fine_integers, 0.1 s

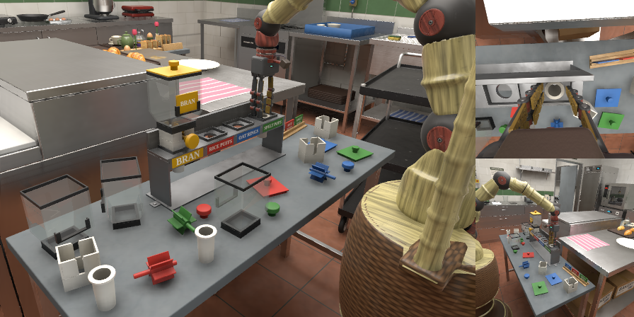R 648 -100 177, -2 1 -100, 6 -100 -1, 51. Base. Camera -149 815 566, 64 -64 -43, -70 -72 3
64799,-9970,17683,-31339,-920,233,5097,0,0,0

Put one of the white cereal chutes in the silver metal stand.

64393,-9299,19711,-31338,-920,251,6793,-6,-6,1
